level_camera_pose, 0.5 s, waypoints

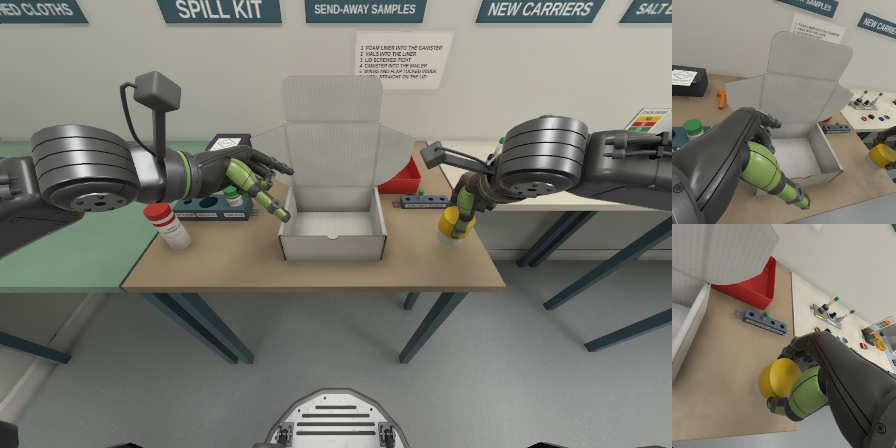R 236 321 320, 1 100 0, 35 0 93, 49, tips 14 13 124, 24 77 125, 6 78 125, -10 43 56, -22 41 51. L -84 237 306, 76 64 6, 8 0 -100, 72, tips 15 12 123, 16 -106 124, 6 -43 74, -10 -40 66, -22 -39 60. Base. Head 0 46. Camera 1258, 0 72 69, 100 0 0
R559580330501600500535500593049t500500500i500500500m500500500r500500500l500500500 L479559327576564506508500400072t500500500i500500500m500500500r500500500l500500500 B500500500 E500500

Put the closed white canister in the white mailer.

R559580330501600500536500593034t503537490i498481496m500481494 L479559326576564506508500400072t500499500m500499500r500499499l501499499 B480502500 E499500
